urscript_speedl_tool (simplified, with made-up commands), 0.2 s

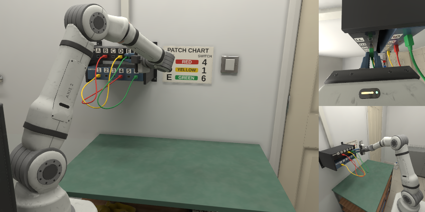R -139 95 1208, -71 0 70, 0 100 0, 12. Base. Camera 1380, 0 25 97, 100 -1 0

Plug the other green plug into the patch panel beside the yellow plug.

speedl(in_tool([0.015, 0.002, 0.017, 0.00, 0.00, 0.00]), a=5)
rq_move(255)
set_base([0.000, 0.000, 0.00])
